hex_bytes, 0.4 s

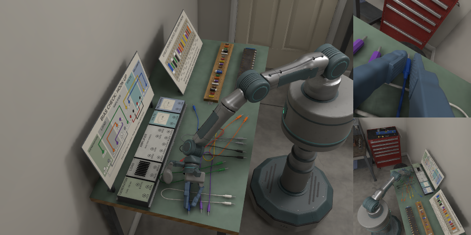R -19 1309 706, -13 40 -91, -99 -15 7, 10. Base. Camera 1328, -4 73 68, 100 5 0

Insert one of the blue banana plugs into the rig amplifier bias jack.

96D8826E683C78E714FEC800800800
